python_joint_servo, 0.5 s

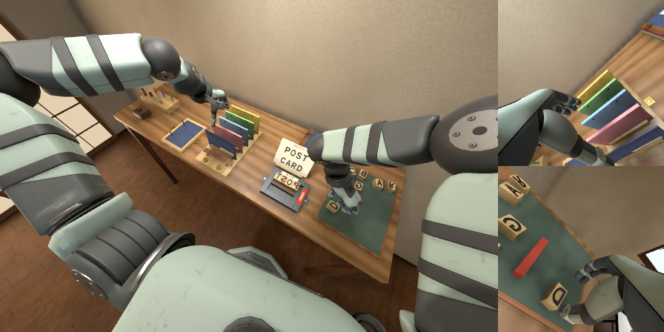R joints 128 -6 35 104 67 -43 105, 408 -174 69, 0 0 -100, -39 -92 0, 43, tips 13 12 105, 20 67 105, 6 67 105, -8 34 55. L joints 152 51 37 114 54 -1 -34, 508 291 205, 0 0 -100, -100 0 0, 81, tips 13 10 103, 18 -89 104, 3 -89 105, -11 -90 102. Torso joints 672. Base. Camera 119 28 591, 50 20 -84, 37 -93 0
right.servo_j([2.227, -0.102, 0.612, 1.810, 1.164, -0.745, 1.827])
right.gripper.move(0.043)
right.move_thumb(0.013, 0.012, 0.105)
right.move_index(0.020, 0.067, 0.105)
right.move_middle(0.006, 0.067, 0.105)
right.move_ring(-0.008, 0.034, 0.055)
left.servo_j([2.651, 0.893, 0.642, 1.994, 0.937, -0.023, -0.589])
left.gripper.move(0.081)
left.move_thumb(0.013, 0.010, 0.103)
left.move_index(0.018, -0.089, 0.104)
left.move_middle(0.003, -0.089, 0.105)
left.move_ring(-0.011, -0.090, 0.102)
torso.move(0.672)
base.move(0.000, 0.000, 0.000)

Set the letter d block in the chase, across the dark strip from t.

right.servo_j([2.145, -0.117, 0.590, 1.774, 1.140, -0.694, 1.855])
right.move_thumb(0.013, 0.013, 0.105)
left.servo_j([2.652, 0.893, 0.642, 1.995, 0.937, -0.022, -0.588])
